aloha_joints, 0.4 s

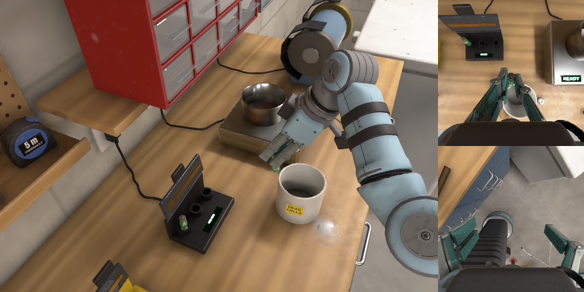R joints 70 0 45 0 -115 0, 553 -212 246, 0 0 -100, 0 -100 0, 120. L joints 17 47 102 29 -99 48, 420 481 168, 30 31 -90, 70 -71 -1, 12. Torso joints 488. Camera -6 710 653, 69 -19 -70, -31 -95 -5
[0.289, 0.816, 1.782, 0.503, -1.721, 0.839, 0.10, 1.217, -0.001, 0.789, -0.001, -2.008, 0.001, 1.00, 0.488]

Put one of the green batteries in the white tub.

[0.331, 0.714, 1.848, 0.494, -1.907, 0.855, 0.00, 1.217, -0.001, 0.789, -0.001, -2.008, 0.002, 1.00, 0.488]
